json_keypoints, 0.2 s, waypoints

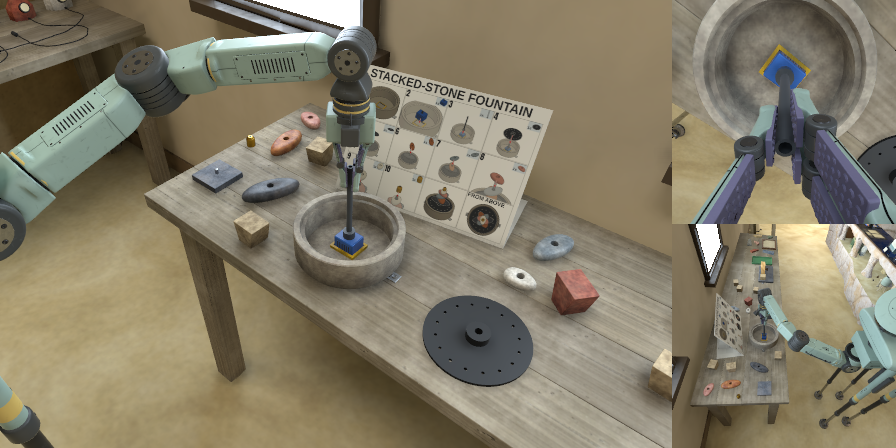R 747 -349 195, 0 1 -100, 61 -79 0, 9. Base. Camera 123 -852 785, 57 49 -66, 65 -76 0
{"arm": {"points": [747.1, -349.3, 315.2, 738.4, -337.2, 195.3, 756.1, -359.9, 195.2]}, "base": [0.0, 0.0, 0.000]}

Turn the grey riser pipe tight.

{"arm": {"points": [746.8, -349.1, 315.2, 745.4, -338.7, 195.3, 749.2, -358.3, 195.2]}, "base": [-0.1, 0.1, 0.000]}
